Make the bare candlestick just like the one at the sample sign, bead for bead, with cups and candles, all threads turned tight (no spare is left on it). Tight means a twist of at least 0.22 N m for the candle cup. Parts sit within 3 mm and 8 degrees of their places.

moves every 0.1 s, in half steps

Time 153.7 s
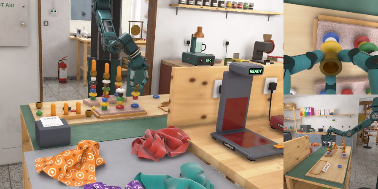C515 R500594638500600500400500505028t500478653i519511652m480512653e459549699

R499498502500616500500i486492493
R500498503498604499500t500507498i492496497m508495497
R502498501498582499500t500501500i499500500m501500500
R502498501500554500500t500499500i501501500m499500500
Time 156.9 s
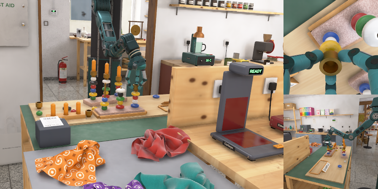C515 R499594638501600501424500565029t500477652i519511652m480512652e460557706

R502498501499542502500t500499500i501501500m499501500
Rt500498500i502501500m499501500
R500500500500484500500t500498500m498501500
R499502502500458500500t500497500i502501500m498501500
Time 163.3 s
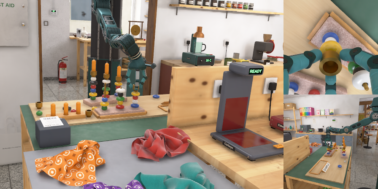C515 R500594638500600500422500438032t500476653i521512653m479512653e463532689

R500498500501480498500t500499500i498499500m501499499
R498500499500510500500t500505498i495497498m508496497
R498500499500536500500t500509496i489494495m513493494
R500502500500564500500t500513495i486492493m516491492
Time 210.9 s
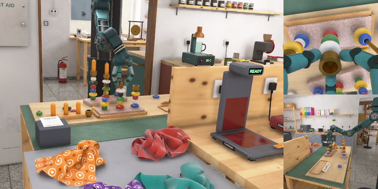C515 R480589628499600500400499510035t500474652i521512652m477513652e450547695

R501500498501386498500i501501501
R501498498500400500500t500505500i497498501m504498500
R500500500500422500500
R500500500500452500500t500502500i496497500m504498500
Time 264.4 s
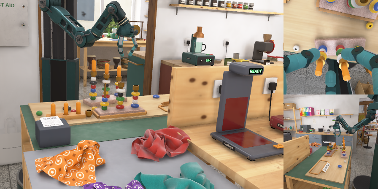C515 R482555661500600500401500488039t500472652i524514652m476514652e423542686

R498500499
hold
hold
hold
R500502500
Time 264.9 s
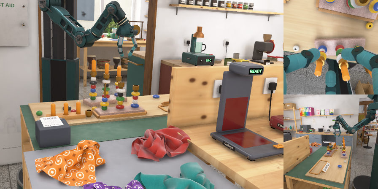C515 R481555661500600500401500488039t500472652i524514652m476514652e423542686

R500512500e500512500
R500528500e500528500
R500544500e499542502
R500554500e496548502
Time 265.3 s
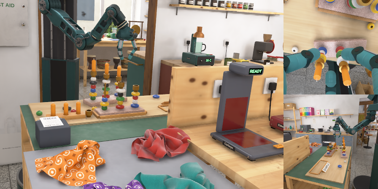C515 R481561661500600500401500488039t500472652i524514652m476514652e423547686

R500548500e497546500
R500542500e500542500
R500538500e500540500
R497540500e500540500
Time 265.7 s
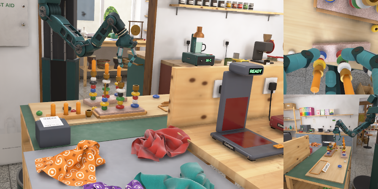C515 R482571661500600500401500488039t500472652i524514652m476514652e423556686

R498534499e501538498
R500520500e505526497
hold
hold
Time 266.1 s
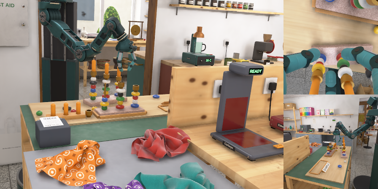C515 R481575661500600500401500488039t500472652i524514652m476514652e423562686

hold
hold
R495502496
R475508480500504500500
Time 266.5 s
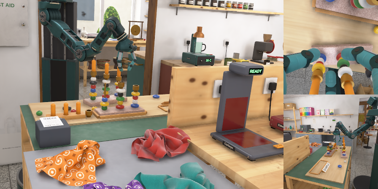C515 R481575661500600500401500488039t500472652i524514652m476514652e423562686

R449518462500508500500
R429534448500510500500
R421548442500510500500
R419556441500510500500
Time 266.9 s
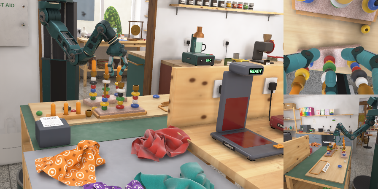C515 R470580652500600500400500493039t500472652i524514652m476514652e414569682

R421558439500510500500
R421558439500510500500
R421558439499512502500
R419558441499512502500
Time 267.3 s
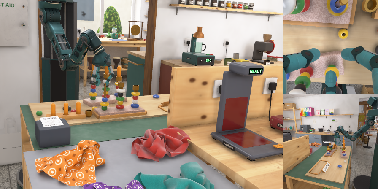C515 R451594638500600500400500502040t500472652i524514652m476514652e401577679

R419558441500510500500
R419558441500510500500
R421558439500510500500
R424560442500510500500
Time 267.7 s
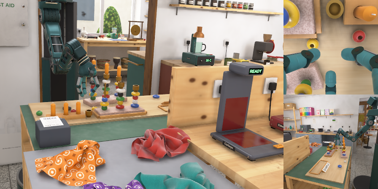C515 R435606625500600500400500510040t500472652i524514652m476514652e390581677

R429560448499510502500
R447556463499508502500
R469546478
R487528490500502500500
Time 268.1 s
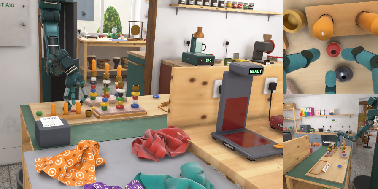C515 R423618617500600500401500515040t500472652i524514652m476514652e383583677

R497510498
hold
hold
hold
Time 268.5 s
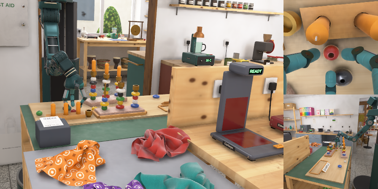C515 R423619617500600500401500516040t500472652i524514652m476514652e383583677

R500514500
R500528497t500502500i498499500m502499500
R498532499t500504500i496498500m504498500
R500524500
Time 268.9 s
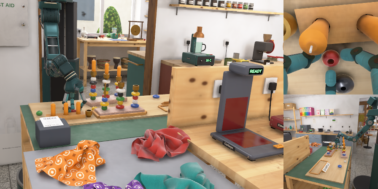C515 R423623616500600501401500516036t500474652i523513652m477513652e382584678

R500516500t500504500i496498500m504498500
R500510500t500504500i496498500m504498500
Rt500504500i496498500m504498500
Rt500499500i501500500m504498500
Rt500503499i495497498m505497498
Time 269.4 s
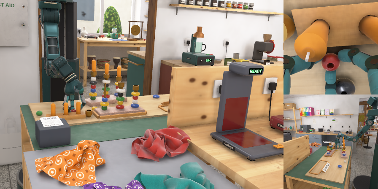C515 R423626616500600500401500516027t500478652i519511653m481511653e382584678

Rt500510495i487492493m512493493
Rt500513495i484491492m514492492
hold
hold
R500496500
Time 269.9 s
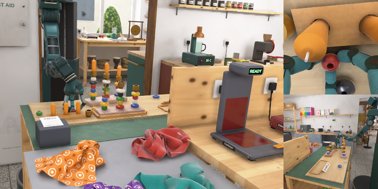C515 R423626617500600500401500516025t500479652i518510652m482510652e382585679

R500488500
R500462500
R500436500
R500414500
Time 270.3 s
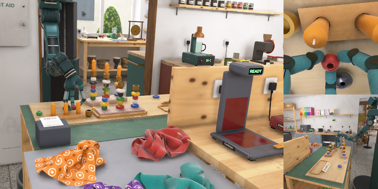C515 R423619617500600500401500516025t500479652i518510652m482510652e382583677

R503402500
R507398501t500512494i484490491m516491491
R517400501t500514493i482489490m518490490
R533406503500502500500t500516492i480488488m520489488
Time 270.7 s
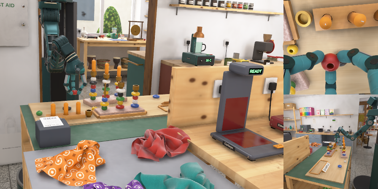C515 R424598617500600500401500515024t500480652i518510652m482510652e386577670

R550414504t500510495i486492493m513492493
R570430505
R585446506
R593462508i487492493
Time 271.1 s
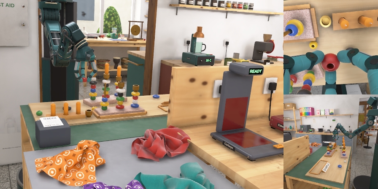C515 R438583618500600500401500516025t500479651i518510652m482510652e396567665

R598472509
R596484508500502500500t500511495i486491492m515491492
R585492506t500513494i484490491m517490490
R556508504t500515493i482489489m519489489
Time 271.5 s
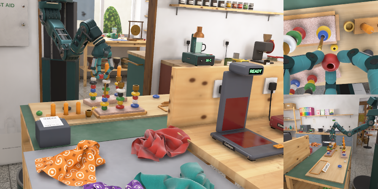C515 R458579619499600501402499517024t500479651i518510651m482510652e408558666

R526520503498500499500t500516493i481488489m520488489
R507518501i481488489
Rt500510496i487492494m513492493
Ri487492494m514492493
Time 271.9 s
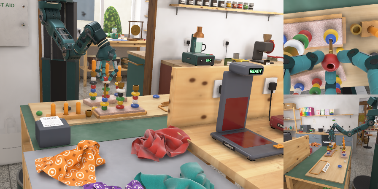C515 R461582620500600500402500517024t500480651i518510651m482510652e409558667

Ri487492494
Ri487491493
R498506499
R498512499
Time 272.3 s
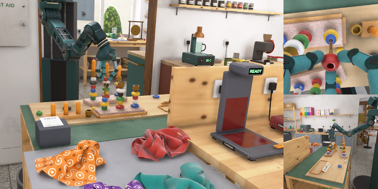C515 R461582619500600500401500517025t500479652i518510652m482510652e409558667

R498518499
R500522500
R500526500
R500532500
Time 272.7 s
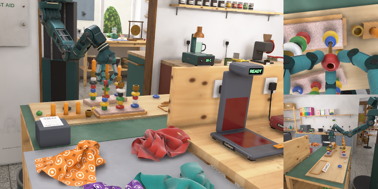C515 R461586619500600500401500517025t500479652i518510652m482510652e408560668

R500544500
R500554500
R500558500
R500556500
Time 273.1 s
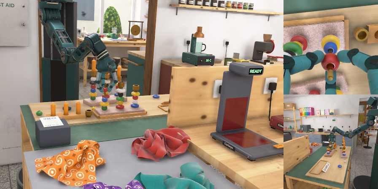C515 R461597619500600500402500517025t500479652i518510652m482510652e406565670

R500538500
R500520500t500508497i490493495m510494495
R500508500t500503499i497498499m504498499
Rt500499500i501500500m499500500
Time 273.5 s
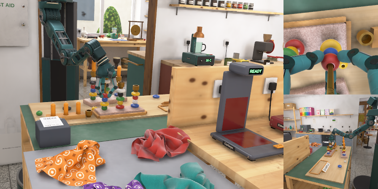C515 R461603619500600500401500517025t500479652i518511652m482510652e406567672

Rt500499500i501501500
R500502500t500498500i501501500m499501500
Rt500498500i502501500m498501500
Rt500496500i504502500m496502500
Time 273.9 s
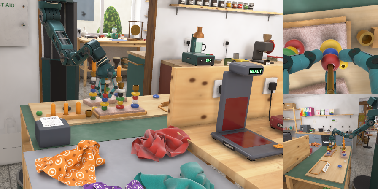C515 R461603619500600500401500517031t500476652i521512652m480512652e405567672

hold
Rm497502500
R500480500t500496500i504502500m496502500
R500448500500502500500t500491500i508505500m492505500
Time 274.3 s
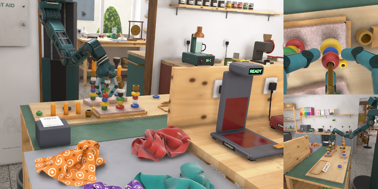C515 R461600619500600500402500517041t500471652i525514652m475514652e406567671

R497416500500504500500
R493398502500504500500
R469408506500506500500t500498500
R432440512500510500500
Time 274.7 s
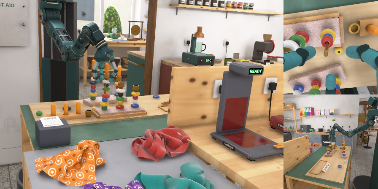C515 R459583620500600499402501520055t500464652i531518652m469518652e407561668

R401476518502514501500
R389500521502516501500
R387514520502516501500
R389524521502516501500
